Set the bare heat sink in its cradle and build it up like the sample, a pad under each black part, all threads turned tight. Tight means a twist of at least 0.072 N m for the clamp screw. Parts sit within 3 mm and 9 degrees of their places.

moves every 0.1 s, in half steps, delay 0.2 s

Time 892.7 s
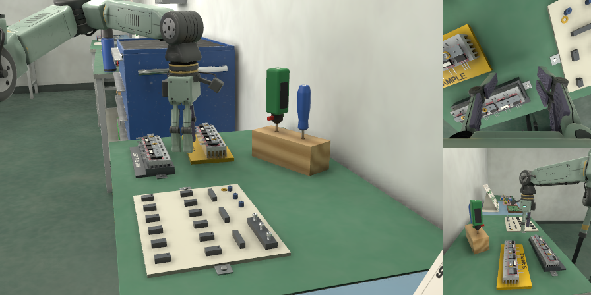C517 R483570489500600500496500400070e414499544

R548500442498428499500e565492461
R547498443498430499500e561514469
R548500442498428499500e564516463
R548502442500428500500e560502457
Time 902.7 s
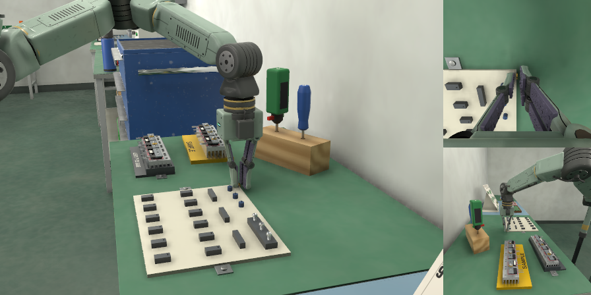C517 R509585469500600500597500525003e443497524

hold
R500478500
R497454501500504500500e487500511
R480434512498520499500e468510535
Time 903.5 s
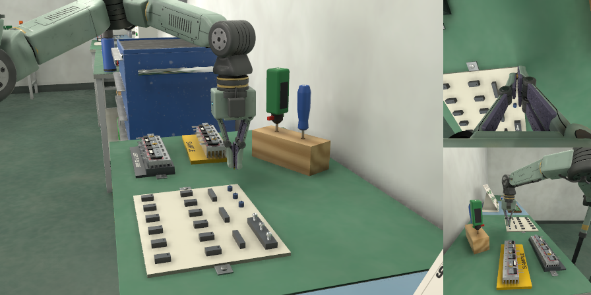C517 R503572473501600497600499506001e432500535

R424500551490570493500
R426500552490570493500
R427500550491570491500e402530542
R428502548494570490500e398528535
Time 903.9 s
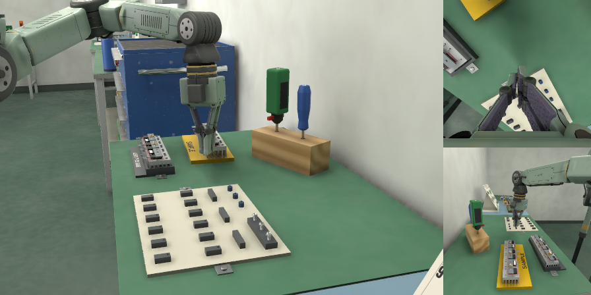C517 R487570483504599489589492456001e411506547

R427500550493570487500
R430502549493568487500
R434502545495562488500
R450504532497548489500
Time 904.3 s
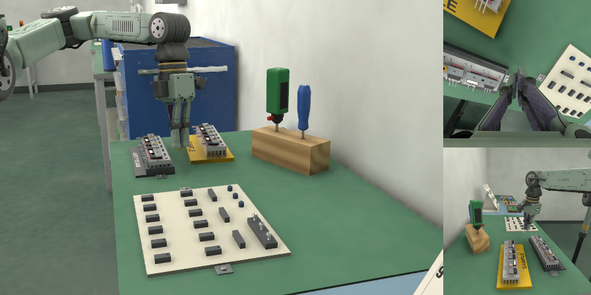C517 R471570494506598482555482418001e388514553

R466508523497534492500
R482508513497518496500
R495502504500506500500
R500500500
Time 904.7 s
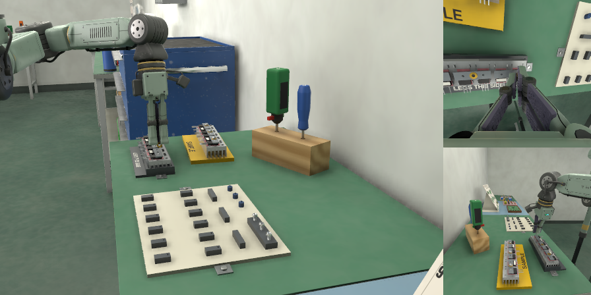C517 R461571500506597477525476406001e376521554

hold
R500502500
R502506501
R502512501
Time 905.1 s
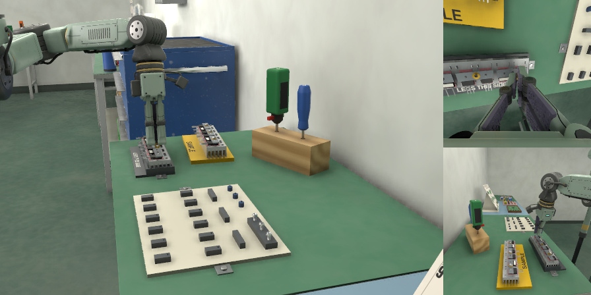C517 R461572500506597477524476406001e377520554

R502516501
R500514500
hold
R500502500500500500510
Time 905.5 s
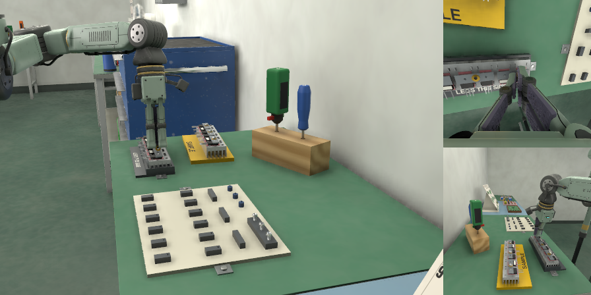C517 R461574501506597477524476406001e377522554

R500500500500500500506
hold
hold
hold
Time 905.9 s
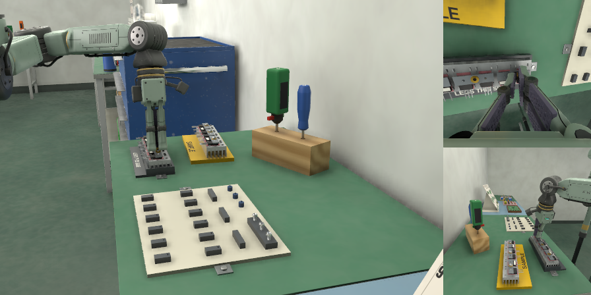C517 R461575501506597477524476406012e377522554

R500496500
R500490500500500500508
R500484500
R500484500
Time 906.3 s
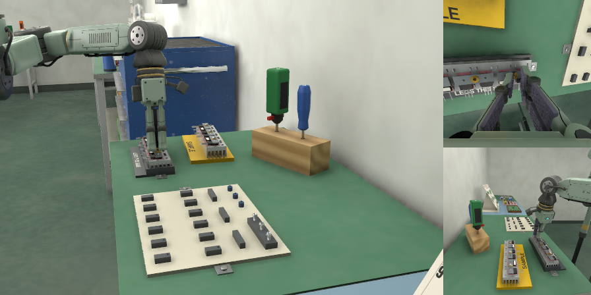C517 R461574500506597477524476406012e377521554

R500490500
R500496500
hold
hold
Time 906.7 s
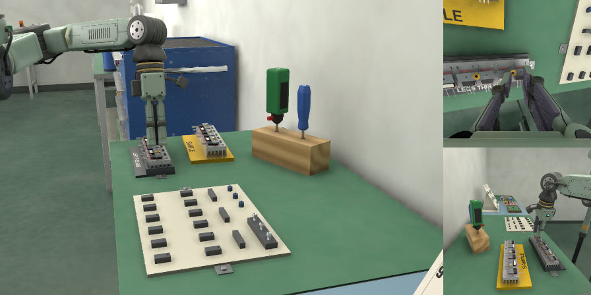C517 R461571501506597477524476406020e377520554

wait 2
R509488487501506498496
R519478472504516497500
R536480449507530495500
R552490426508544493500
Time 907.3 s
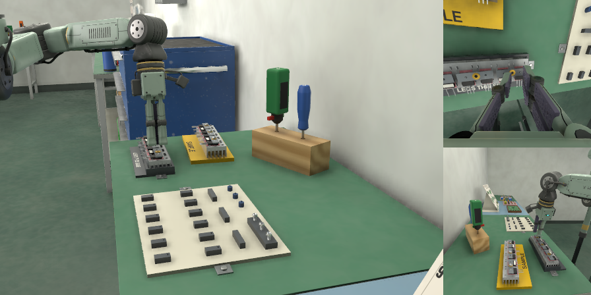C517 R463570499506597477521477405017e381518554

R560498414509550491500
R558500413509552491500
R559500411511552492500
R562500410511552492500
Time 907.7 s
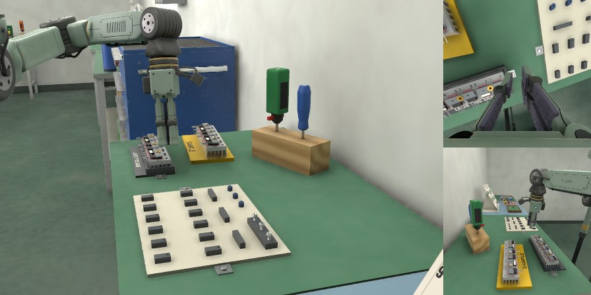C517 R474568483504598482489483402016e405515551

R562500410508554493500e620500442
R558500413507552495500
R558500413509552496500
R559500411509552496500
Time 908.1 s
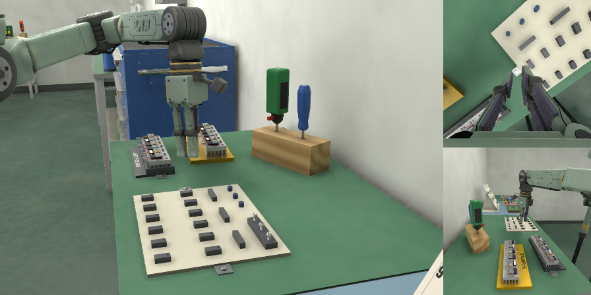C517 R487568464502599488451491413016e431514539

R561500412509552496500
R560500414506552496500
R561502412506554496500
R557506415507550499500
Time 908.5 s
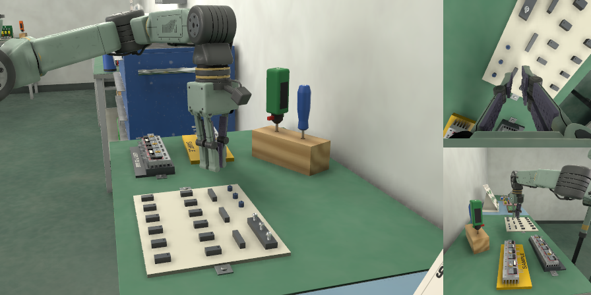C517 R500568445501600495421497439016e451512521

R549516426507544499500
R536530447505532498500
R522540471501518498500
R509538491
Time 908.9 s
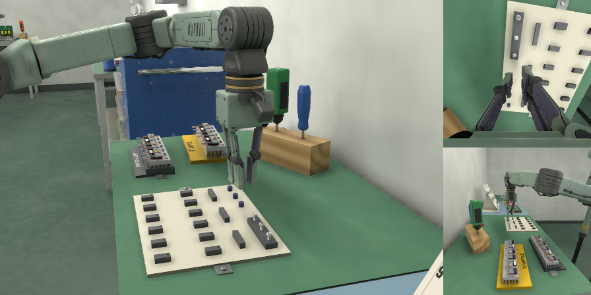C517 R512570429500600500405499470016e463514503

R503524499500502500500
hold
hold
hold
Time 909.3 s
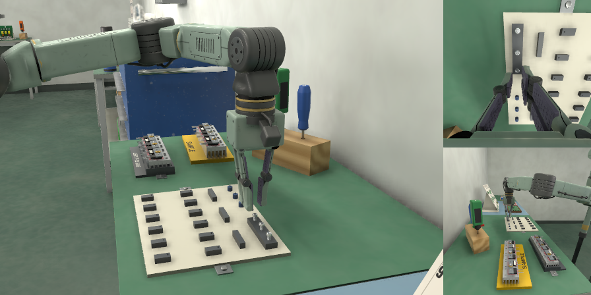C517 R514576426499600500403499475016e464516501

R499506502499500497500
R499512502
R499518502498498499500
R500518500
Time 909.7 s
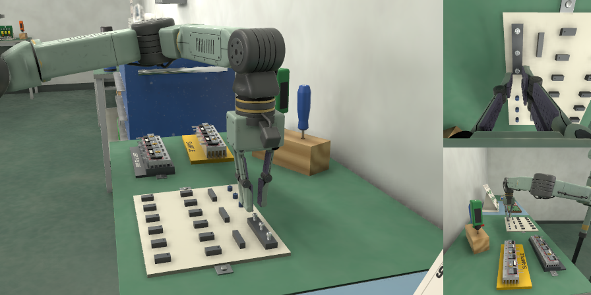C517 R513577426501600500403501475016e464517502

R500516500500500500500
R500512500
R500508500
hold
